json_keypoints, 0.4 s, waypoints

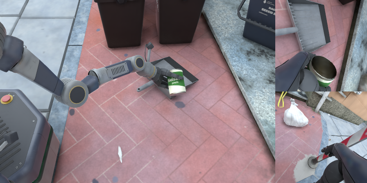R 359 40 310, 0 0 -100, 100 0 0, 96, tips 15 -12 123, 21 106 124, 4 106 125, -13 107 122, -28 104 102. L 313 796 187, 84 51 -18, 40 -36 84, 58, tips 16 -9 124, 21 -81 125, 4 -83 125, -12 -85 122, -27 -88 109. Camera 716 152 1040, -45 43 -79, 70 71 -1
{"right": {"points": [359.6, 40.6, 430.4, 301.3, 40.4, 310.5, 417.3, 40.5, 310.2], "thumb": [14.9, -12.0, 123.1], "index": [21.1, 105.6, 124.2], "middle": [3.9, 106.3, 125.3], "ring": [-12.6, 106.7, 121.6], "little": [-28.2, 104.3, 102.2]}, "left": {"points": [212.6, 734.4, 208.7, 328.8, 782.0, 220.1, 298.0, 809.8, 154.6], "thumb": [15.8, -9.5, 124.0], "index": [21.0, -80.8, 124.7], "middle": [3.8, -83.2, 124.9], "ring": [-12.3, -84.5, 121.7], "little": [-27.4, -88.0, 109.4]}}

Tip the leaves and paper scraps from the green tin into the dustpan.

{"right": {"points": [359.4, 40.4, 430.3, 301.3, 40.3, 310.4, 417.3, 40.4, 310.3]}, "left": {"points": [184.8, 765.0, 205.7, 289.5, 831.1, 212.9, 266.7, 843.5, 155.7], "thumb": [15.4, -20.5, 123.2], "index": [21.0, -77.0, 124.6], "middle": [3.8, -81.1, 124.6], "ring": [-11.9, -80.8, 121.7], "little": [-27.2, -87.1, 109.5]}}
